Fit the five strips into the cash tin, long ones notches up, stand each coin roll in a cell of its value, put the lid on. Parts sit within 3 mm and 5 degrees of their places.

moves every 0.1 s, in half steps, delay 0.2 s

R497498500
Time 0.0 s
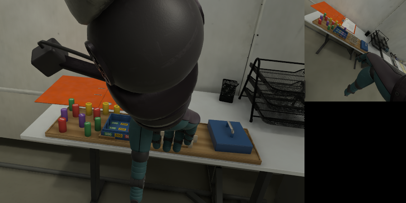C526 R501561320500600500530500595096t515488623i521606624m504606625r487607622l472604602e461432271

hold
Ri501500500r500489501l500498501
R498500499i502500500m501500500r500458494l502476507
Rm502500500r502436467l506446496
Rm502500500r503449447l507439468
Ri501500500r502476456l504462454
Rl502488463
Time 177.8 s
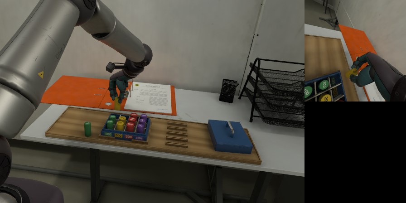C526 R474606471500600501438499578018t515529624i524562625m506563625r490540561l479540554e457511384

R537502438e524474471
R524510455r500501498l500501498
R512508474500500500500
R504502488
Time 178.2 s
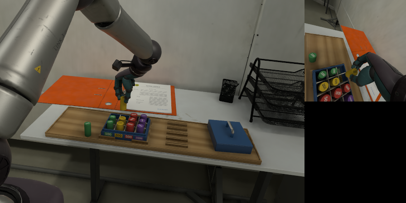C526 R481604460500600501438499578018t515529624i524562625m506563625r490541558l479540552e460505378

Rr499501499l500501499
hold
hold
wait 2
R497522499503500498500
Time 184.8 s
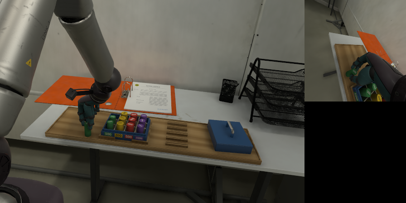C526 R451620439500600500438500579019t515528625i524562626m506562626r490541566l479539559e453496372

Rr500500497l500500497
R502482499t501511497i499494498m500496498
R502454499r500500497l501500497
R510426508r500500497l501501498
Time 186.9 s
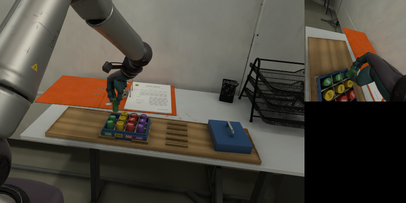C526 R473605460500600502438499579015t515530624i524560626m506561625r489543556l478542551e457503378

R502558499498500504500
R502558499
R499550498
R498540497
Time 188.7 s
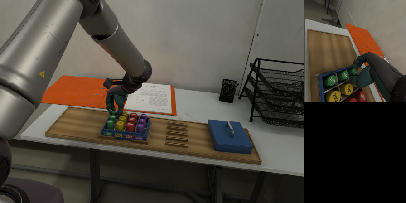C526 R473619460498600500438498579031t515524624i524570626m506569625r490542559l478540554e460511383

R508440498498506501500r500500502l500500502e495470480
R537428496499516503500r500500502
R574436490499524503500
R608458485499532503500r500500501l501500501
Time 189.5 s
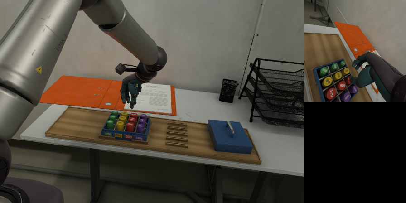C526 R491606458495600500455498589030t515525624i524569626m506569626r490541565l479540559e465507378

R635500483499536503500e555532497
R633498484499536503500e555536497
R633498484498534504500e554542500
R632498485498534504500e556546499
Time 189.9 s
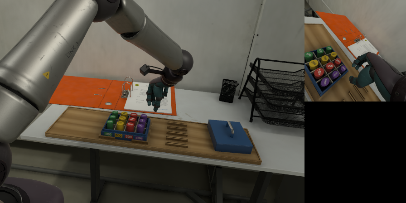C526 R514606456493600500475498597030t515525624i524569626m506569626r490540566l478539560e474512378

R632500482498534501500
R632500482498534501500
R632498482499534503500
R632498485499534503500
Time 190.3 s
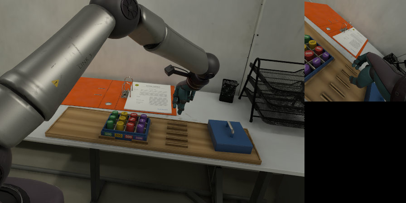C526 R538607454491600500495500600030t515525624i524569626m506569626r490540566l478539560e484521378

R631498483499534503500
R622500484498532501500
R608502485498530501500
R587506489500524500500
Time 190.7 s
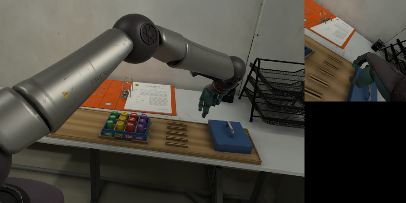C526 R561606451489599501515501599030t515525624i524569626m506569626r490540566l478539560e495535376

R565510491500520500500
R536510494
hold
R502500499
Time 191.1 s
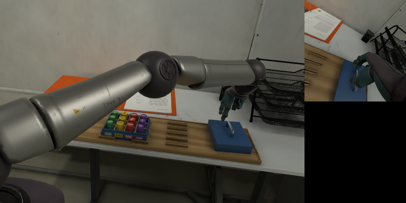C526 R576608449488599501529502596030t515525624i524569626m506569626r490540566l478539560e505551371

hold
hold
hold
hold
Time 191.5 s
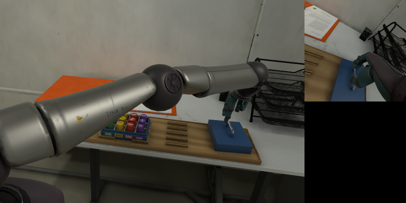C526 R577609449488599502530502595030t515525624i524569626m506569626r490540566l478539560e506552370

hold
hold
R496496498
hold
hold
R496496498
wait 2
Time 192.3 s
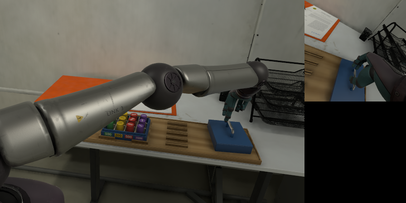C526 R577608449488599502530502595030t515525624i524569626m506569626r490540566l478539560e505551370

hold
hold
R495498496 B500499500
R492498495 B500498500
R491498496 B501497500
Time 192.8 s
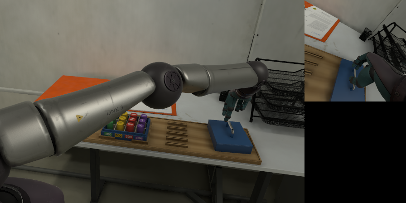C526 R576608449488599502530502595030t515525624i524569626m506569626r490540566l478539560e505551371

R488498496 B501496500
R485498495 B501494500
R484498493 B501493500
R481496493 B502493500
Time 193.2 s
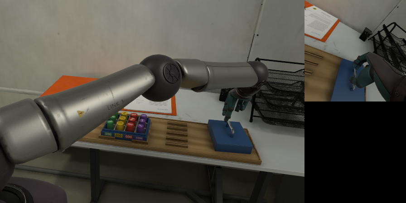C526 R576608449488599502530502595030t515525624i524569626m506569626r490540566l478539560e504547372

R477498493 B502492500
R475496494 B502491500
R474498492e482462504 B502490500
R473496491 B503489500
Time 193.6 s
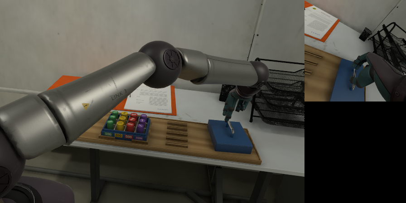C526 R577608449488599502530502595030t515525624i524569626m506569626r490540566l478539560e504539376

R470496490 B503488500
R466498490 B503487500
R465498489 B503487500
R465498489 B503486500
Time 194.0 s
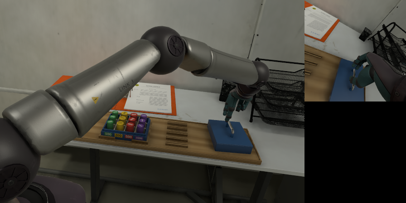C526 R577608449488599502530502595030t515525624i524569626m506569626r490540566l478539560e505532378

R463498490 B503486500
R463498490 B503485500
R460496489 B503485500
R459498487 B504484500
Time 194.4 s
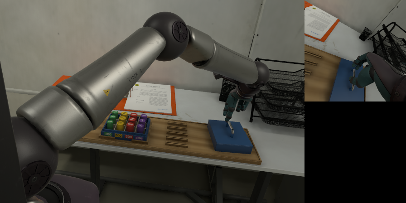C526 R577608449488599502530502595030t515525624i524569626m506569626r490540566l478539560e506526380

R459498487 B504484500
R458498488 B504483500
R458498488 B504483500
R457496487 B504483500
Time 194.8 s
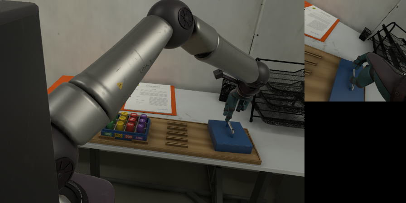C526 R577608450488599502530502595030t515525624i524569626m506569626r490540566l478539560e509520382

R457498487 B503483500
R457498487 B503483500
R458498488 B504483499
R458498488 B504484499
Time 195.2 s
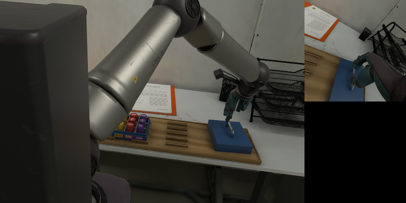C526 R578608449488599502530502595030t515525624i524569626m506569626r490540566l478539560e511514383

R458498488e482472490 B504484500
R459498487 B504484500
R459496487 B504484500
R460498489 B503484500
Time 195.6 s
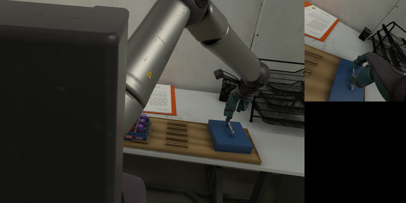C526 R578608449488599502530502595030t515525624i524569626m506569626r490540566l478539560e515509383

R460498489 B503485500
R463498490 B503486500
R463498490 B503487500
R466498490 B503487500
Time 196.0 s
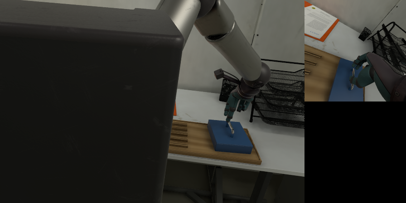C526 R578608449489599502531502595030t515525624i524569626m506569626r490540566l478539560e518505383

R469498488 B503487500
R470498490 B503488500
R471498492 B502489500
R472498493 B502490500
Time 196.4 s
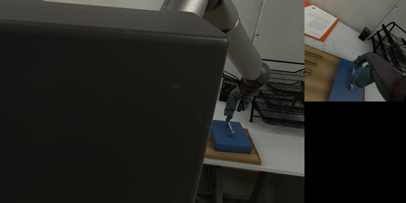C526 R578608449488599502531502595030t515525624i524569626m506569626r490540566l478539560e521502384

R476498491 B502491500
R479500492 B502492500
R481498493 B502493500
R482498494 B501494500
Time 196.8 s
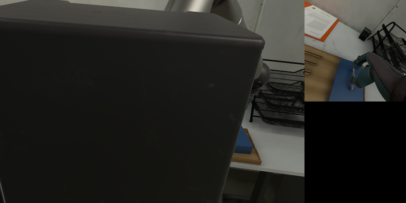C526 R578608449488599502530502595030t515525624i524569626m506569626r490540566l478539560e522500384

R485498495 B501495500
R488498496 B501496500
R491498496 B501497500
B500498500
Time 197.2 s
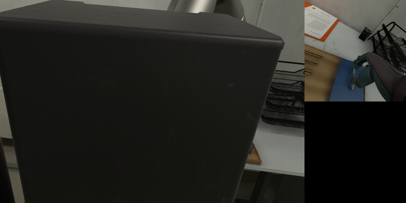C526 R578608449488599502531502595030t515525624i524569626m506569626r490540566l478539560e523499383

hold
hold
hold
R501498497500484500500
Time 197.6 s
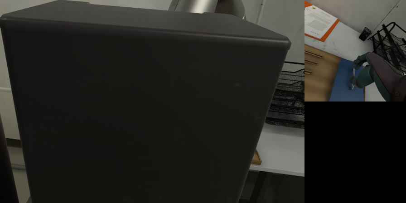C526 R577608449488599502530502595030t515525624i524569626m506569626r490540566l478539560e524499383

R502498496500468500500
R504498495500458500500
R504500495500454500500
R504500495500454500500
R504498495500454500500
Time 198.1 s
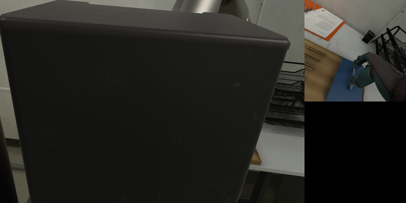C526 R578608448489599499513502599030t515525624i524569626m506569626r490540566l478539560e528501384

R504498495501454502500
R504498495501454502500
R503500493500454500500
R502498496500454500500
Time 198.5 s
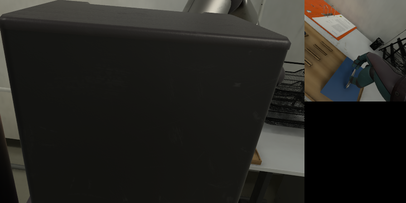C526 R579608448489599496485502599030t515525624i524569626m506569626r490540566l478539560e533505384

R502498496500454500500
R502498496501454502500e533532503
R503500493501454502500
R503500493500454500500
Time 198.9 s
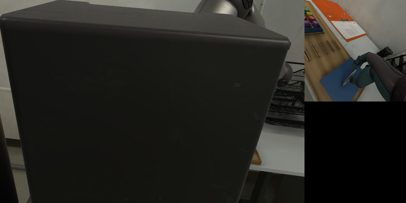C526 R579608447491599493459502591030t515525624i524569626m506569626r490540566l478539560e538510386

R502498496500454500500
R502498496500454500500
R502498496500454500500
R503498493500454500500
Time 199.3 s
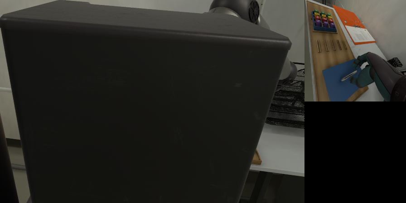C526 R580608447492599491435502576030t515525624i524569626m506569626r490540566l478539560e542516387

R503498493500452500500
R503498493500452500500
R501498494500454500500
R501500494500456500500
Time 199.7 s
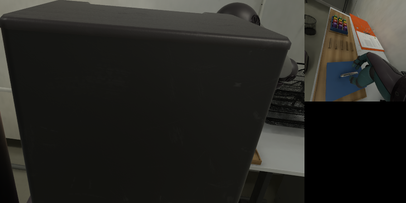C526 R581608446495599490419502558030t515525624i524569626m506569626r490540566l478539560e545521389

R500500496500470500500
hold
hold
hold
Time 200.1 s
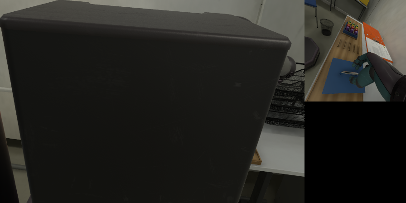C526 R582608445498599489406502535030t515525624i524569626m506569626r490540566l478539560e547529391

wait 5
R500498500
hold
hold
hold
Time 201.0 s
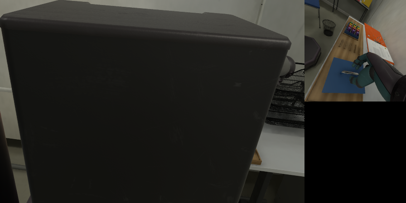C526 R582608445498599489406502534030t515525624i524569626m506569626r490540566l478539560e547529391

R499522498
R497544499498500501500
R497558499e512534504
R497550499
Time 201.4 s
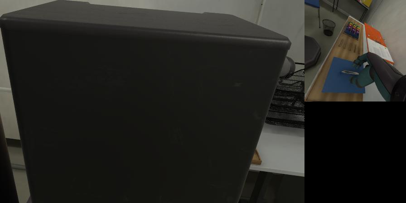C526 R582612446498599488406502534030t515525624i524569626m506569626r490540566l478539560e547531392

R498532497
hold
R499504498
hold
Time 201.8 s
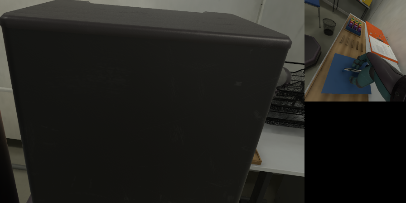C526 R582619446497599488406502534030t515525624i524569626m506569626r490540566l478539560e549535393

hold
hold
Rt500504500i500494499m500494499
hold
Rt500504500i500494500m500494500
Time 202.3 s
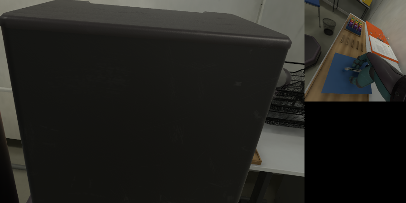C526 R582619446497599488406502534029t515525624i524569626m506569626r490540566l478539560e549535393

Rt500504500i500496500m500495500
Ri500496500m500496500
Rt500503500i500495500m500495500
Rt500504500i500496500m500495500
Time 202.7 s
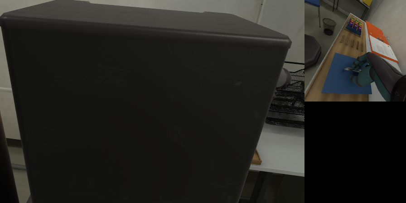C526 R582619446497599488406502534015t515531624i524561625m506560625r490540566l478539560e549535393

Rt500504500i500495500m500495500
Rt500504500i500495500m500495500
Rt500504500i500495500m500495500
Rt500504500i499495500
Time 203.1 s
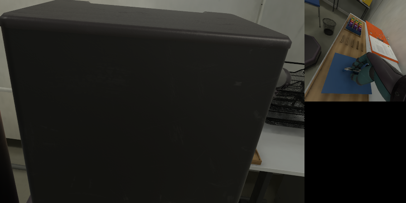C526 R582619446497599488406502534005t515535624i524556625m506554625r490540566l478539560e549535393

Rt500504500
R498484497t500504500i499499500
R499458498t500504500
R499440498500508500500t500501499i500498499
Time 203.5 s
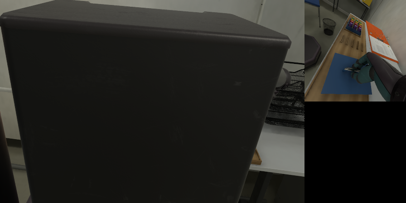C526 R582618446497599488406502534000t515539624i524552626m506551626r490540566l478539560e549535393

R497434499500522500500t502514494i498490496m500492496r500500499l500501499
R493438500500536500500t504528487i496484493m499486492r500500497l501500497
R489446505501544502500t505536480i495481491m498482489l501501497
R481454507501546502500t505534481m498484489r500500497
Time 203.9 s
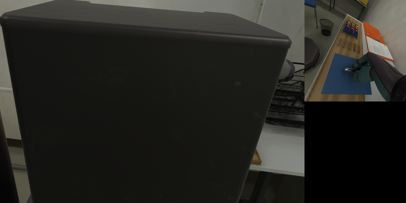C526 R581609446496599488410502544000t515542623i523550625m506549625r490540565l478539559e547527391

R476462510498548501500t505532482i496481490r500500497l501501497
R469466514498548501500t505531482i495480490
R464472518500548500500m499486491r500500497l500500498e464442484
R462478519500546500500r500501497l500500498
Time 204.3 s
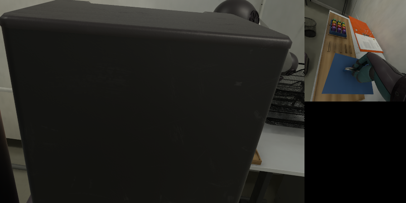C526 R578603447492599489423501564000t515544623i523550625m506547623r490540561l479540555e543518388

R460484520500546500500
R459488521500546500500i494482491m499486491r500501498l500501498
R460490520500548500500
R459492521501548502500
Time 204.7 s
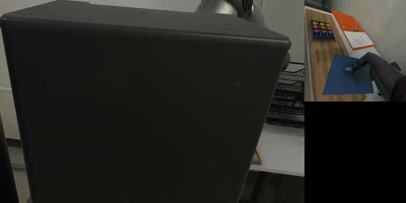C526 R571599452489599492447501585000t515544622i524550625m505547623r490541558l479540553e534507386

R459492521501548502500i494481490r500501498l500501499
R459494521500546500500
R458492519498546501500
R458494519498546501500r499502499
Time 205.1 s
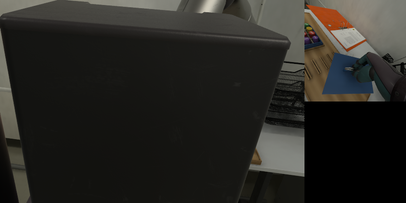C526 R564599456486599495473501596000t515544622i524549625m506546623r490542556l478542551e526500384

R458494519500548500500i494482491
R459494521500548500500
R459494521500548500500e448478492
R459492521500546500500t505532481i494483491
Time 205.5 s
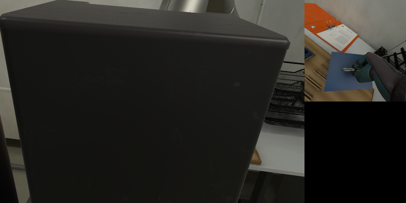C526 R557598460485599499502502600000t515545622i524549625m506546623r490543556l478542551e516496383

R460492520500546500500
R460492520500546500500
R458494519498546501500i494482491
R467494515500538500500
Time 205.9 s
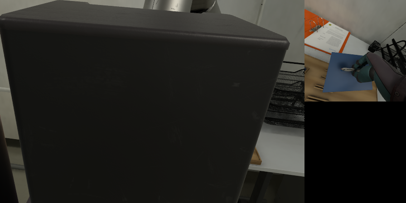C526 R550597464484599503529502596000t515545622i524549625m506546623r490543556l478542551e506493383

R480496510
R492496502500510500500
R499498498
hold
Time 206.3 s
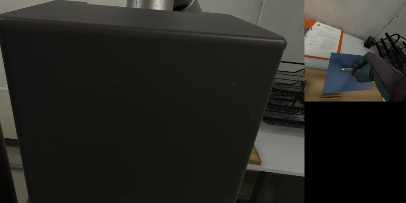C526 R546597466485599505545502589000t515545622i524549625m506546623r490543556l478542551e498493384

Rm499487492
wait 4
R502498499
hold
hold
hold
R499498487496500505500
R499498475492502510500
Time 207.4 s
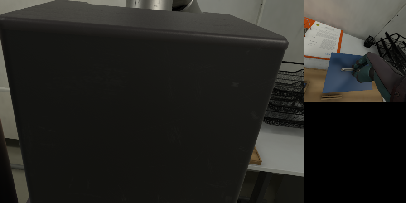C526 R546597466485599505545503589000t515545622i524549625m505546623r490543556l478542551e498493384

R499498463485504514500
R496498455482506516500
R495500454480506517500
R494500456480504517500
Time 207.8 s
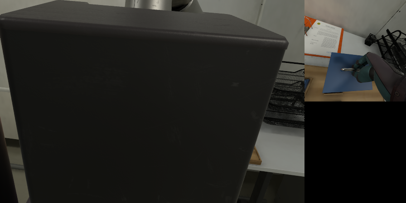C526 R545597462479598499546510588000t515545622i524549625m505546623r490543556l478542551e497493384

R496498463483504515500
R498498471487502513500m499488493
R499498479491502508500
hold
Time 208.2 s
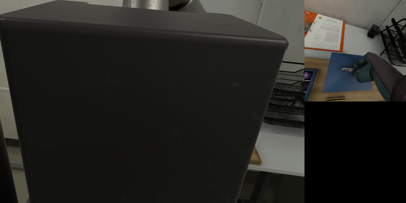C526 R544597454470595490547524585000t515545622i524549625m505546623r490543556l478542551e496493384

Ri493481490
hold
hold
B501504500
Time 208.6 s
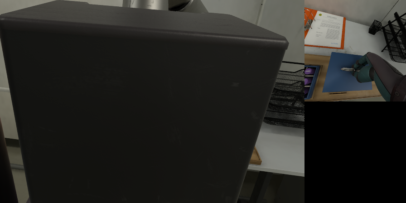C526 R544597453467594487547528584000t515545622i524549625m506546624r490543556l478542551e496494385

Rt505532480 B502514500
B504530499
B506544499
Rt505532481 B507553499
